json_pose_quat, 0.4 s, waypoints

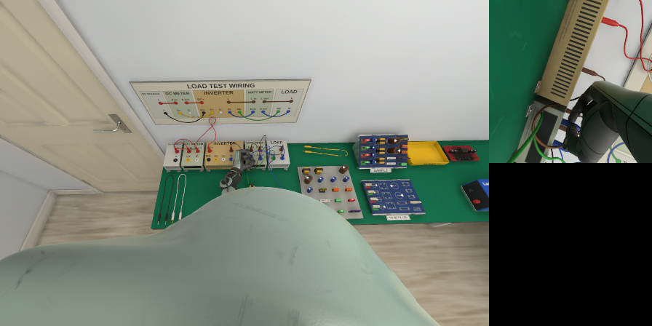R 631 115 75, 68 -66 -32, 70 71 2, 0, tips 20 45 129, 25 66 132, 8 53 77, -14 51 69. Base. Head 15 61. Camera 92 17 1001, 46 12 -88, 26 -97 0
{"arm": {"position": [0.631, 0.115, 0.075], "rotation": [0.543, 0.313, 0.750, -0.212], "gripper": 0.000, "thumb": [0.020, 0.045, 0.129], "index": [0.025, 0.066, 0.132], "middle": [0.008, 0.053, 0.077], "ring": [-0.014, 0.051, 0.069]}, "base": [0.000, 0.000, 0.000], "head": [0.263, 1.072]}

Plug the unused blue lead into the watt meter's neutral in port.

{"arm": {"position": [0.631, 0.115, 0.074], "rotation": [0.545, 0.311, 0.749, -0.214], "gripper": 0.006, "thumb": [0.023, 0.038, 0.129], "index": [0.023, 0.075, 0.130], "middle": [0.008, 0.052, 0.089], "ring": [-0.014, 0.048, 0.080]}, "base": [0.000, 0.000, -0.001], "head": [0.265, 1.072]}
